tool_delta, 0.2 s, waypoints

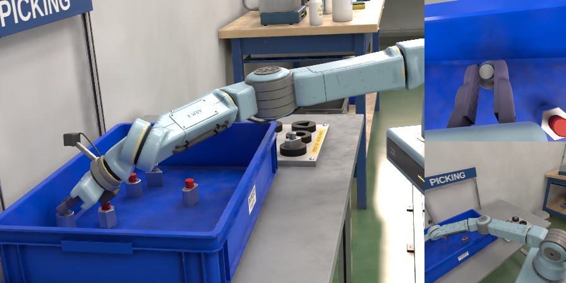R -315 462 1142, -83 55 6, 9 1 100, 17. Base. Camera 542, -2 30 95, 100 8 0

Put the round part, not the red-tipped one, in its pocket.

R530553431499500499483 B500500500
